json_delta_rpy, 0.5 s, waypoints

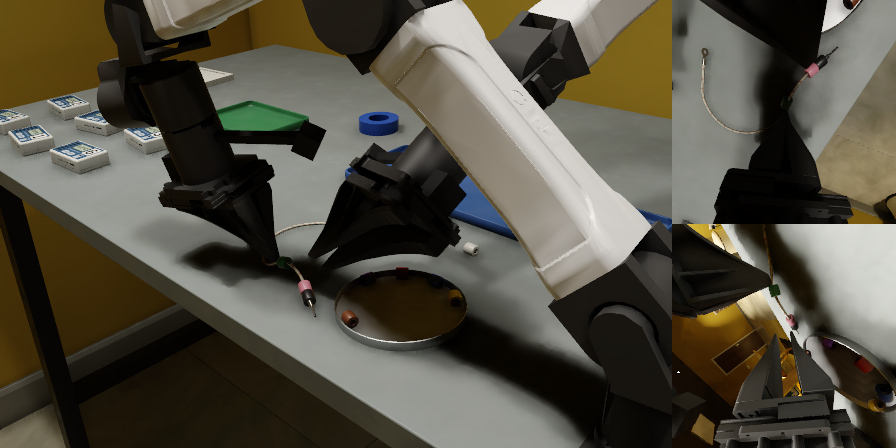R 366 287 43, 23 76 -60, -35 -51 -78, 17. L 435 294 25, -18 -17 -97, -8 98 -16, 0. Camera -32 698 358, 61 -65 -45, -75 -66 -5

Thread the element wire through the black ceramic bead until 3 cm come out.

{"right": {"position": {"x": 1.4, "y": 4.6, "z": -2.1}}, "left": {"position": {"x": 0.0, "y": 0.2, "z": 0.0}, "rotation": {"roll": -0.1, "pitch": 0.1, "yaw": 0.0}}}
